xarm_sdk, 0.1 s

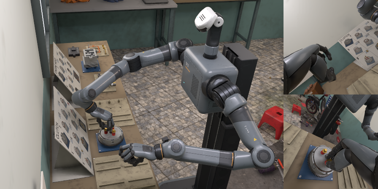R 553 -48 95, -5 3 -100, -94 34 6, 8, tips 17 32 123, 24 55 126, 6 59 125, -13 40 67. L 528 306 198, 64 -12 -75, -74 14 -66, 13, tips 17 -26 108, 26 -67 110, 6 -44 75, -13 -40 67. Base. Camera 731 1221 1154, -23 -80 -55, -97 25 4
right.set_servo_cartesian([553.4, -48.2, 94.6, 176.7, 0.4, -110.2])
right.set_gripper_position(73)
right.move_thumb(16.9, 32.4, 123.3)
right.move_index(24.2, 55.1, 126.0)
right.move_middle(5.6, 59.2, 124.9)
right.move_ring(-13.1, 40.2, 66.8)
left.set_servo_cartesian([528.2, 306.4, 198.4, -139.0, -0.2, -100.6])
left.set_gripper_position(117)
left.move_thumb(17.2, -25.7, 108.0)
left.move_index(25.8, -67.0, 109.5)
left.move_middle(5.6, -43.8, 75.0)
left.move_ring(-13.1, -40.1, 66.7)
base.move(0.0, 0.0, 0.0)

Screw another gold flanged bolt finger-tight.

right.set_servo_cartesian([554.5, -48.2, 93.9, 176.7, 0.3, -112.9])
right.set_gripper_position(0)
right.move_thumb(18.4, 50.9, 117.7)
right.move_index(23.7, 47.7, 121.3)
right.move_middle(5.6, 51.6, 120.9)
right.move_ring(-13.1, 40.2, 63.9)
left.set_servo_cartesian([528.7, 306.5, 198.1, -139.0, -0.2, -100.6])
left.move_thumb(17.2, -25.8, 108.0)
left.move_index(26.0, -67.1, 109.5)
left.move_middle(5.6, -43.8, 75.1)
left.move_ring(-13.3, -40.1, 65.9)
